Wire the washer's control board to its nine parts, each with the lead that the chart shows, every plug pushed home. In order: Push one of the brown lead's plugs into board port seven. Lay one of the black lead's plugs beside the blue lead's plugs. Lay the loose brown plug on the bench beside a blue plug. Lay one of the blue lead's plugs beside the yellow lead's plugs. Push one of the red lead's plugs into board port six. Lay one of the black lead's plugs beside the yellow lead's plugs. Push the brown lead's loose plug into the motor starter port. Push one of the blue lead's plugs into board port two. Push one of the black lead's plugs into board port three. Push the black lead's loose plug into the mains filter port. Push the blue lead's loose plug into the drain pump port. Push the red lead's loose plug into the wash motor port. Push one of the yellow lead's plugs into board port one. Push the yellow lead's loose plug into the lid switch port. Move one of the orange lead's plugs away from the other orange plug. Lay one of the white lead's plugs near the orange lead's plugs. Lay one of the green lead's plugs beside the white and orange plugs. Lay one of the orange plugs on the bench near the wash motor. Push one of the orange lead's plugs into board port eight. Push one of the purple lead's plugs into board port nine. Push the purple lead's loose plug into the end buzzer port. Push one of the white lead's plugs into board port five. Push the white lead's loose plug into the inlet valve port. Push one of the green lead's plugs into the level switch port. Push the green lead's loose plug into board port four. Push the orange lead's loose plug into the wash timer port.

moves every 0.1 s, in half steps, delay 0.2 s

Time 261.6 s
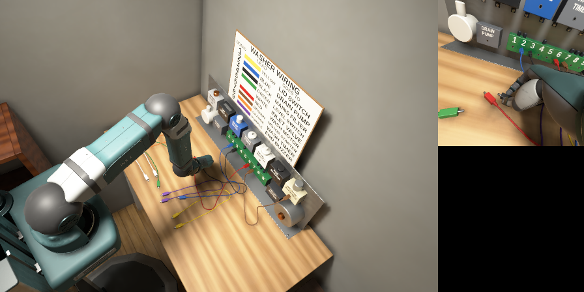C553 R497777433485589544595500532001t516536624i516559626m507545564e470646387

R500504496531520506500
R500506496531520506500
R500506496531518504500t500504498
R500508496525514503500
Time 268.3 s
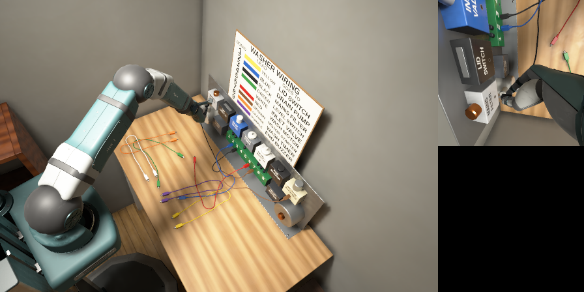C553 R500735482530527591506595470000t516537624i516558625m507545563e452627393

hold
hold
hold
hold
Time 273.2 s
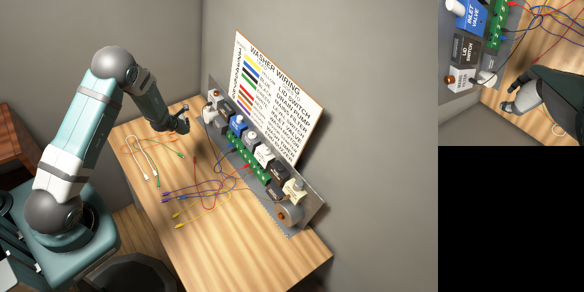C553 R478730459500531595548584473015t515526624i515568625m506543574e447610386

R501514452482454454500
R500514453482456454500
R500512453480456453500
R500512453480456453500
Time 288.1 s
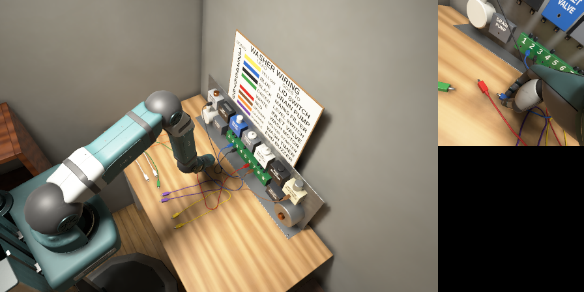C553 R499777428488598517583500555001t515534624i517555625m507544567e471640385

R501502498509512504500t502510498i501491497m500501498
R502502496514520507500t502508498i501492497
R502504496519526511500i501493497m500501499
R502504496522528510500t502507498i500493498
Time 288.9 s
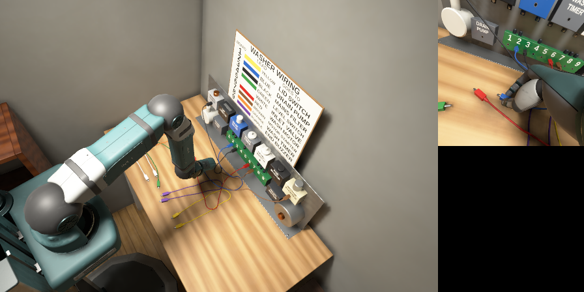C553 R500777428486592537594500535002t515534624i516557626m507545563e472643385

R501504494530524507500t500505499
R500506496531522506500
R500506496531520504500m500500501
R500506496532518502500
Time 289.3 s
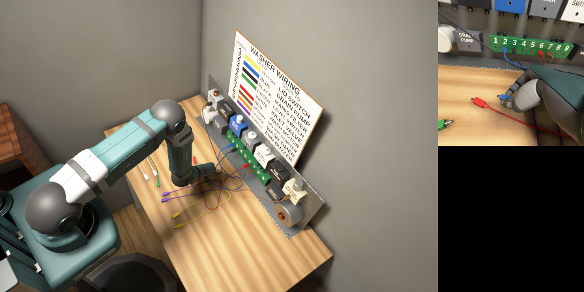C553 R500777428490582557598500518002t516533624i516556626m507544565e473648385

R500506496532516502500
R500508496528512502500
R502508496522510501500
R501508498
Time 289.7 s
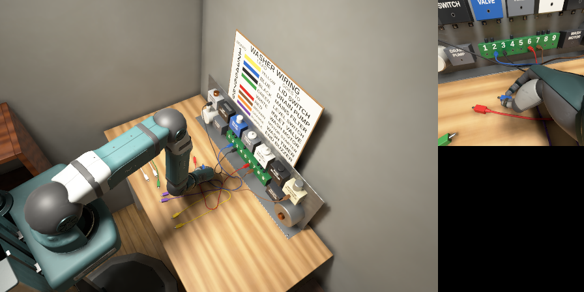C553 R500778427496567574600500505002t515533624i516556626m507544565e473657385

R500506500504502500500
hold
hold
hold
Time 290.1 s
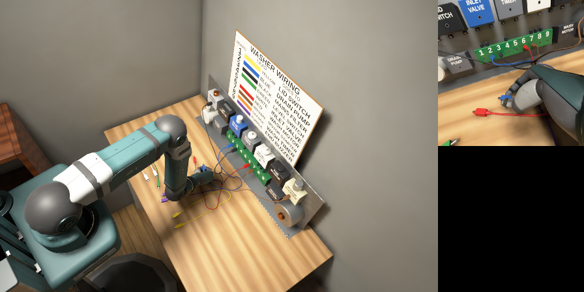C553 R501778427500559581600500500002t516533624i516555626m507544566e473662384

Rt500512496i502489496m500500501
Rt501520493i503480492
Rt502526490i505475488m500500499
R500500500m500500498
R498486499503502504500i502475487m500501497
R496470500506506511500
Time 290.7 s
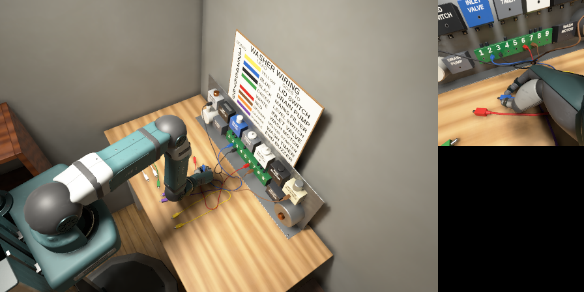C553 R500779427500559581600500500000t516534624i519555626m507544566e473662384

R490460502514514526500
R483462503522520539500
R480464504524526547500
R480462506525528549500t505526489i504476488
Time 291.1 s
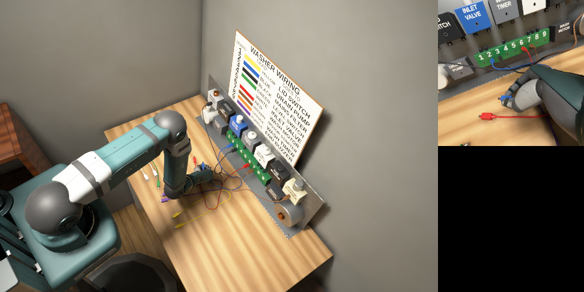C553 R499773427498554584599510495001t514534624i517554625m507545563e473656385

R478464509526530552500
R474468517524530553500
R473478534523530555500
R473488549523530555500
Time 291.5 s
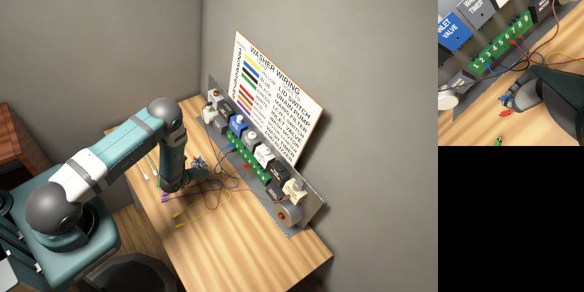C553 R495764429501535594584550480001t514534624i517554625m507545563e469644388

R471496562521530554500
R472498569517532554500
R470498572515534553500t504526490i505475488
R475500572514534551500
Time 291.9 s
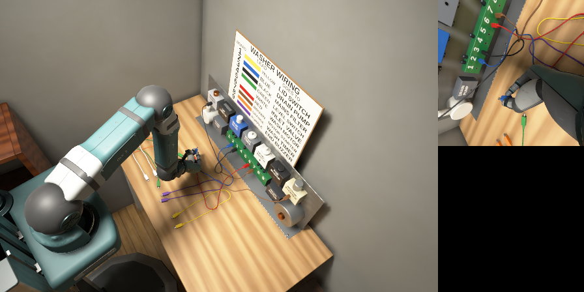C553 R490761438510523597557578476001t514534624i517554625m507545563e463640391

R496504573509532542500
R522510570505528531500
R544512561503518517500
R557514549501512507500
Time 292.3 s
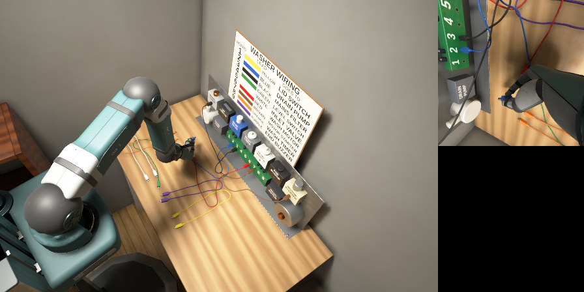C553 R488762455528520594517595475001t514534624i516555626m507545563e455639396

R557514538499508502500
R552512531
R542508524500504500500
R532504517
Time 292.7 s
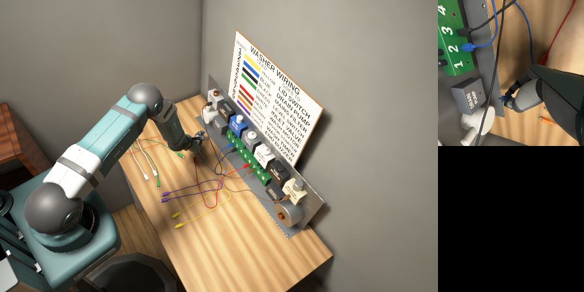C553 R499765465534521592509596475001t514534624i516555626m507545563e458646395

R526502515500502500500
R524502514
R516502508500502500500
hold
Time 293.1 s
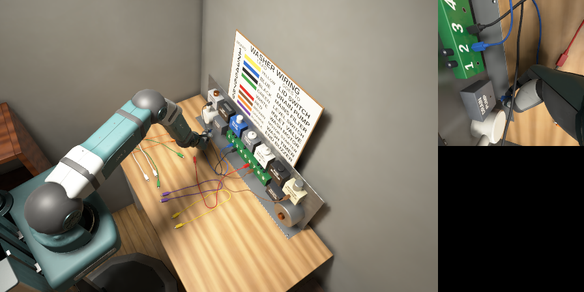C553 R505766469536521591509596474001t514534624i516555626m507545563e459650395

hold
R500498500
hold
hold
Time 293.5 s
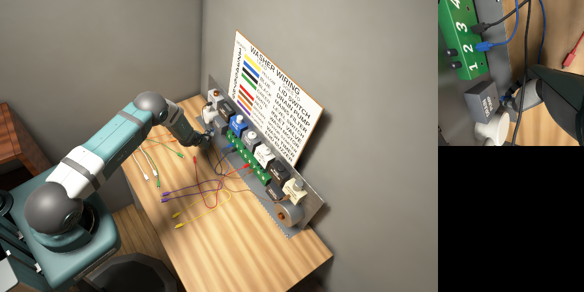C553 R507766470537521591509596474001t514534624i516555626m507545563e460650395

hold
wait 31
R500500500496502505500
R502498501489504508500
R501496503489504510500
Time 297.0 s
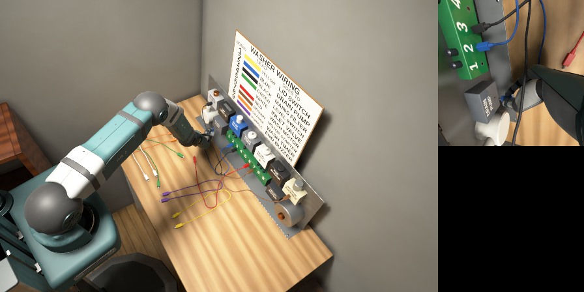C553 R507766470537521591508596474001t513534624i516555626m507545563e460650395

R501496503489504508500
R502498501493502506500
R505498503
R507500503
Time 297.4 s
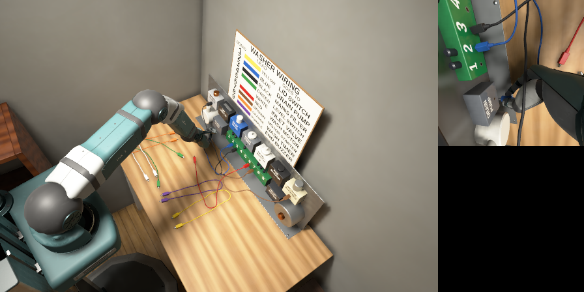C553 R507766470537530588501594467001t513534624i516555626m507545563e460649395

R506500505
R506500505
R506498505500502500500
R506498505
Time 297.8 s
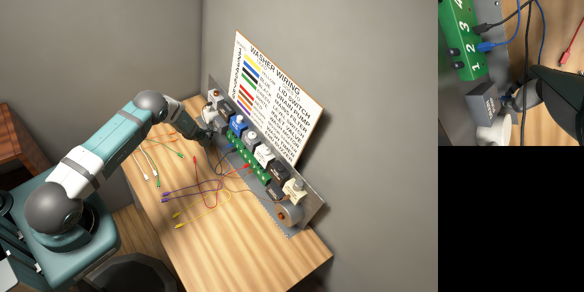C553 R508766471537531588501594466001t513534624i516555626m507545563e460649394

R508496506
R511496510
R513496510
R512496512
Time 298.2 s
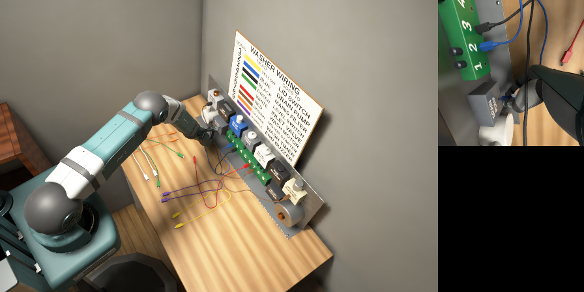C553 R509765472538531587500594466000t513534624i516555626m507545563e460650394

R513496515
R515496516
R515496516
hold
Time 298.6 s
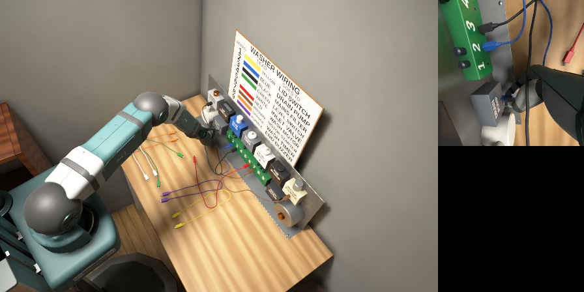C553 R510765472538532587500594466000t512535624i516555626m507545563e460651394

R507496512
hold
hold
R504498506
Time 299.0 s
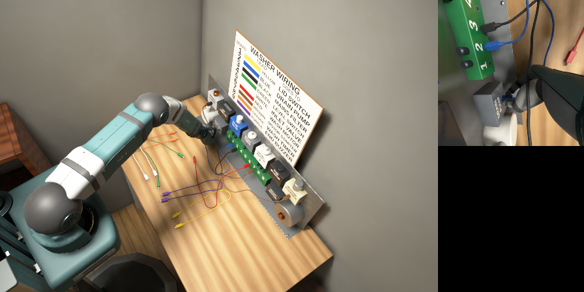C553 R511765473538532587500594466000t512535624i516555626m507545563e461651394

R502500501500500500500t506525490i505473487
R502500501t505518494i504481492m500500502
Rt504505498i501497497m500499503
R501500503t503495500i499508499m499499509
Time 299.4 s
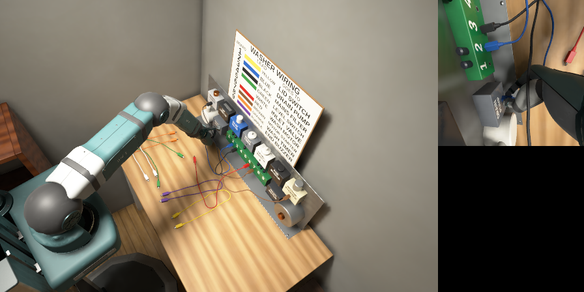C553 R511765473538532587500594465000t512535624i516555626m507545563e461650394

Rt503494501i499510500m500499505
Rt503494501i499509501m500500503
Ri500504500m500500502
Rt501498500
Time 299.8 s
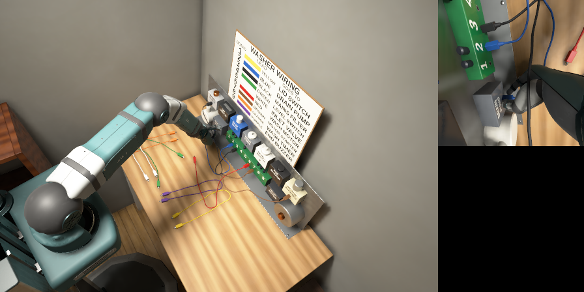C553 R511765473538532587500594466009t515530624i515564625m507544570e461651394

R499498497i500499500m500500502
R489494486m500500502
R477488474500498500500
R467484467
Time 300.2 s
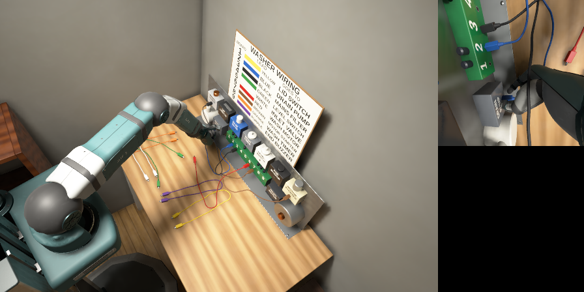C553 R511765472538532587500594466011t516528624i515565625m506544573e460649394

R459484461500496500500t500501500
R443484456500496500500
R430482452500492500500
R422480446498486495500t499500500
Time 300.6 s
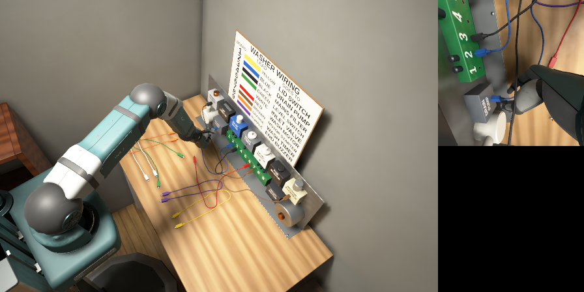C553 R502761464536532588501594466011t516529624i515565625m506544574e458640394

R425478443496478489500t499497500i499503500
R451478448494468480500i500503500
R480480458491458467500
R501480465488454459500i500501500
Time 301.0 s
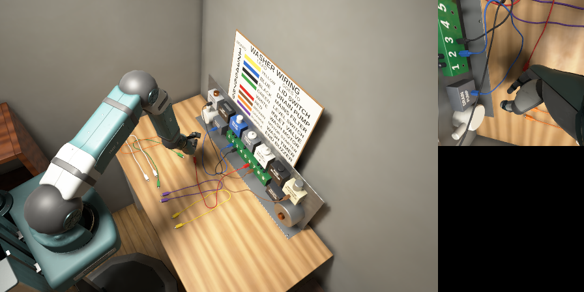C553 R488757453527532591510593465012t515528624i515566625m506544574e455632394

R508482468486454458500
R511480472486456458500
R512482470485456457500
R514480471483456457500
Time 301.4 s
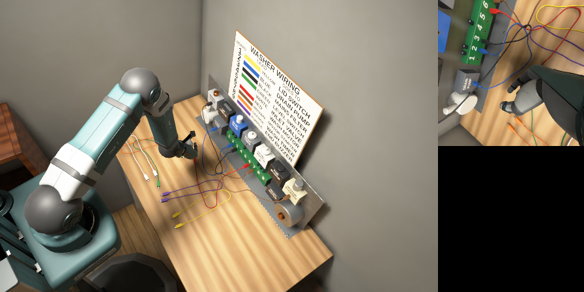C553 R487753445503536593551579467014t515526624i515567625m506544574e458627390

R513480473483458457500
R510480474483458457500
R508480473481458456500
R509480476481460456500
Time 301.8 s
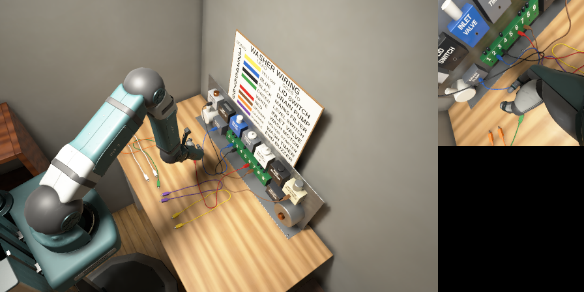C553 R489750440490547587578558478014t515526624i515567625m506544574e460624387

R507480475478460457500
R507482475478460457500
R507486477478462457500
R506506478479466459500
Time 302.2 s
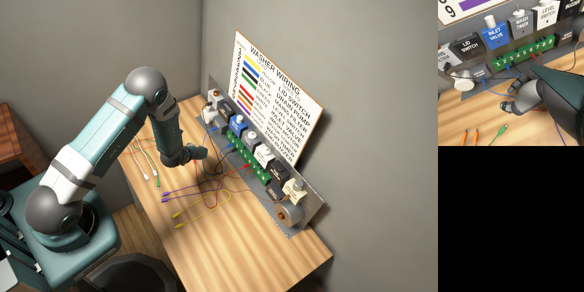C553 R491746433484566573597523500014t515526624i515567625m506544574e463619383

R504522482481470465500
R502536490489482477500
R500536496495492491500
R498524499
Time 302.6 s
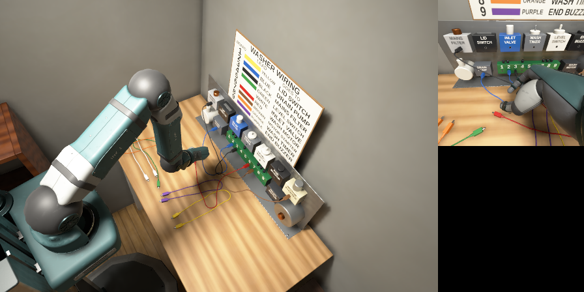C553 R492749429487578561598502519014t515526624i515567625m506544574e465621382

R500508500
hold
R501500498
hold
R500500500
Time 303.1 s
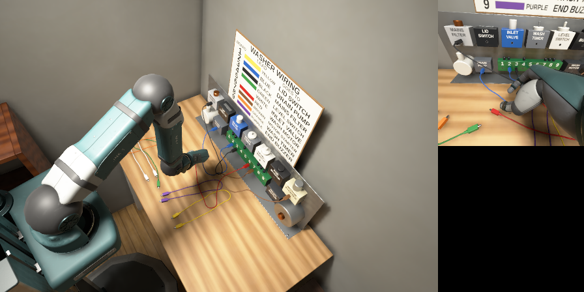C553 R492753429488579560598500520014t515526624i515567625m506544574e466626383

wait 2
R498514508
R496532518503498499500
R493552530504496500500
R490562535504496500500
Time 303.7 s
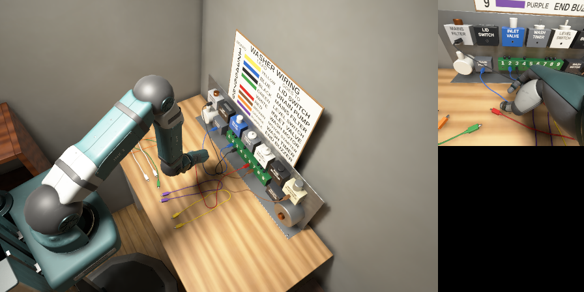C553 R491756431487579561598500521014t515526624i515567625m506544574e466629385

R492564532
R493560523504498502500
R496554514
R499548506
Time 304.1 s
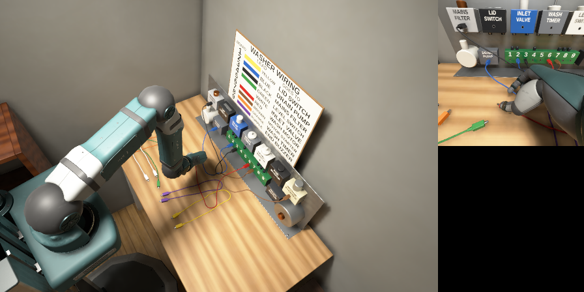C553 R490769437485577562597500523014t515526624i515567625m506544574e466643390

R501538503
R500526500
R501512498
hold
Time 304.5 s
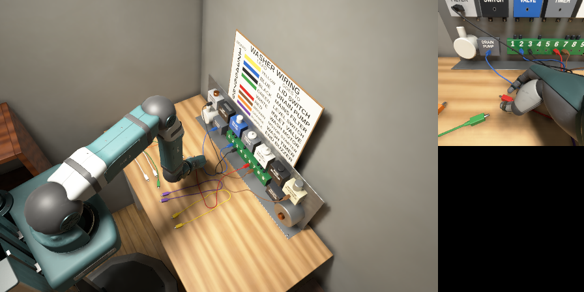C553 R489777439485576563597500523014t515526624i515567625m506544574e466651391

hold
Rt500505500i500495500
hold
R500500500t500505500i500495500
Rt500504500i500495500
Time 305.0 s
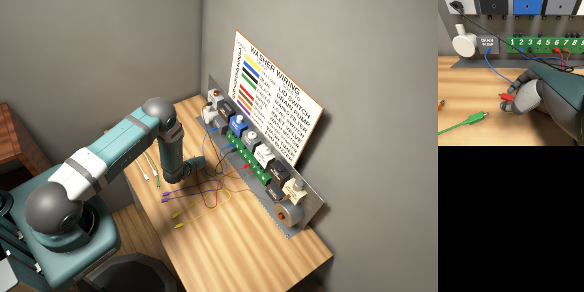C553 R489778438485577563597500523011t515529624i515565626m506544574e466652391

Rt500504500i500495500
Rt500504500i501494500
Rt500504500i501494500
Rt500503499i501495499
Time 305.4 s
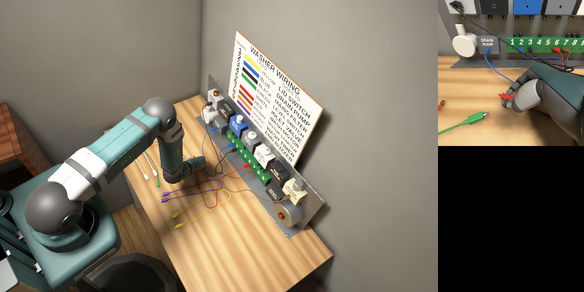C553 R489778438485577563597500523004t515533624i516560626m506544574e466652391

Rt501511497i502489496m500500498
Rt502517494i503483493m500500497
Rt502518494i503482493m500500497
Rm500500497
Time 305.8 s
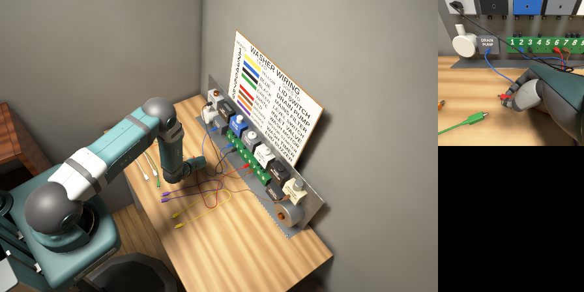C553 R489778438485577563597500523001t515534625i516557626m506544573e466652391

Rm500500497
Rm500500497
Rm500500497
hold
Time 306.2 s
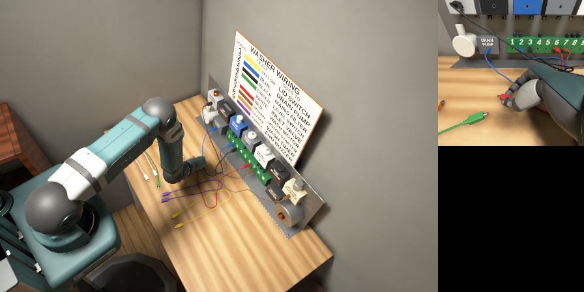C553 R489778438485577563597500523000t515535624i517556626m506544568e466652391

Rm500500497
R500496500499498497500
R495478496492492494500m500500497
R492458489483484490500
R490448475471474482500
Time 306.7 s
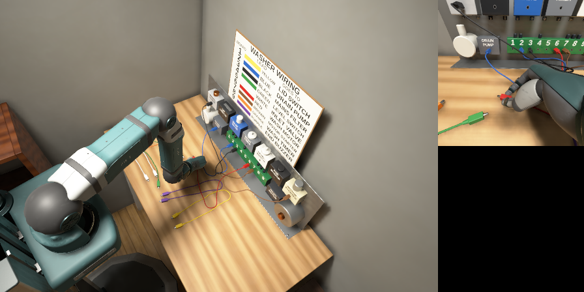C553 R489776438485578561597499526000t515535624i517556626m507544564e466650391

R489446462462466478500
R489448453456460475500
R488450450456456477500
R487452448456454477500
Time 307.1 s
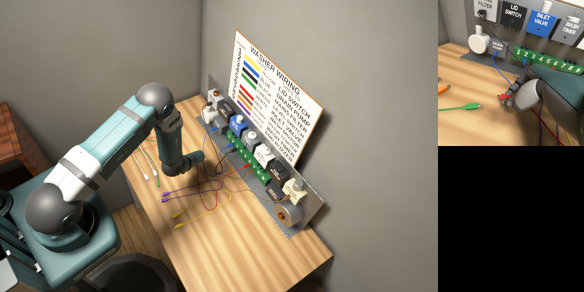C553 R487766430488593536588493547000t515535624i517556626m507544563e465633387

R487456448455452479500
R494464442456450481500
R503474437455450483500
R516488428457450484500
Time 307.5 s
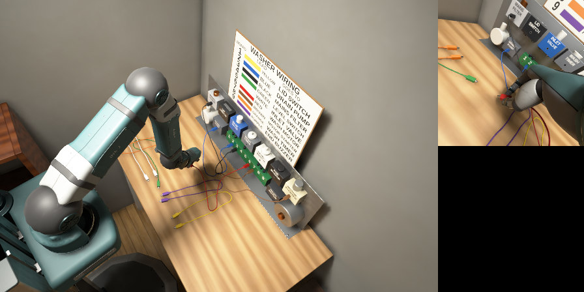C553 R485757417497600502566501575000t515535624i517556626m507544563e463617381

R526500422456450486500
R531506415456448490500
R533508412457446493500
R534508410460444497500
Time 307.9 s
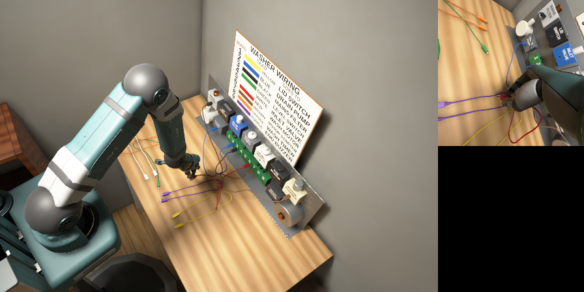C553 R489756402510597476540518590000t515535624i517556626m507544563e465613376

R534508408461444499500
R536508404463444505500
R540512400465444508500
R553522406471448511500
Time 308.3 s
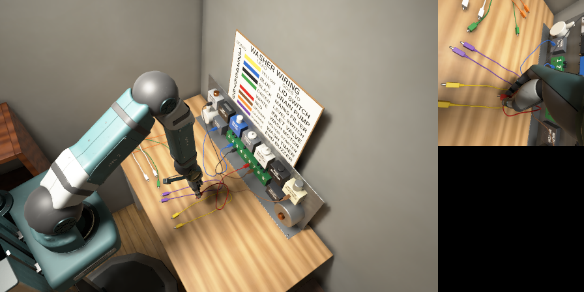C553 R497757380528585455498547588000t515535624i517556626m507544563e473612367

R564532411476452513500
R572540417480458515500
R573544419483460517500
R572544421488460516500
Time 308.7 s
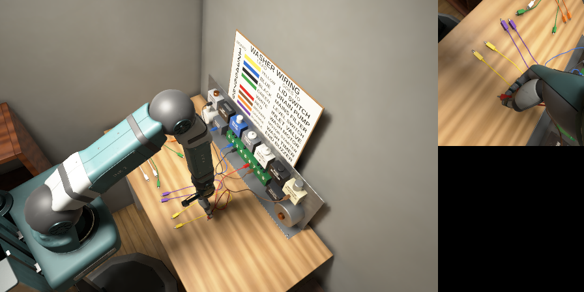C553 R508762364537579452468560574000t515535624i517556626m507544563e480616360

R569544424491460518500
R553538430495468515500
R534530437499478513500
R515522445500488509500
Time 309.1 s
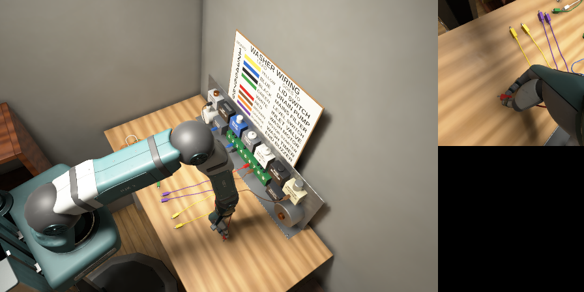C553 R523772346540581457440558554000t514535624i517556626m507544563e493630346

R503516457500494504500
R498508477501496503500
R499502493t502513496i501487495m500501500
R500500500500500500500t500505499i500496499m500501500
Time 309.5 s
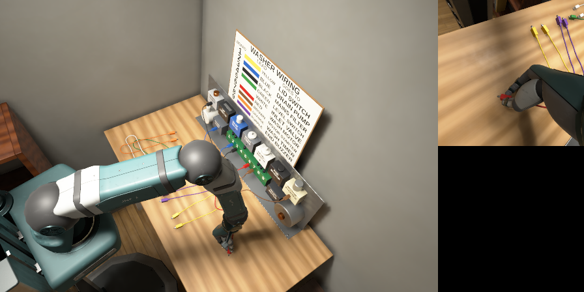C553 R525775337539583460433555550000t514535624i517556626m507544563e496633340

Rt500499500i500501500m500499500
Rt500497500i501503500m500499500
Rt500495500i500504500
Rt501493499i499508499m500501504
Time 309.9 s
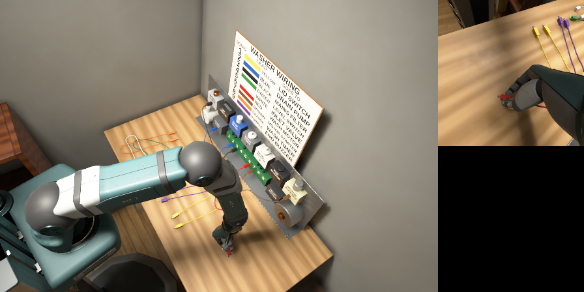C553 R525775337539583460433555550003t514533625i517558626m507544563e496634340

Rt501497500i499506500m500499504
Ri499503500m500499508
hold
Rm500500505
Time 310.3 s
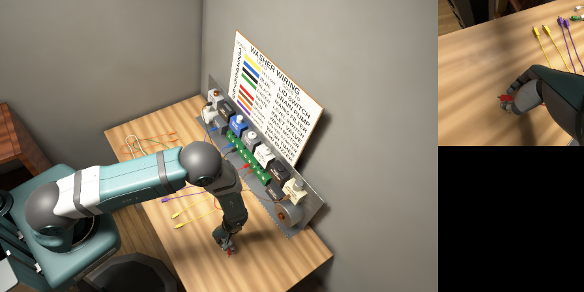C553 R525775337539583460433556550011t515528624i516565626m507543568e496634340

hold
Rm500500502
hold
R500498500t500498500i499503500
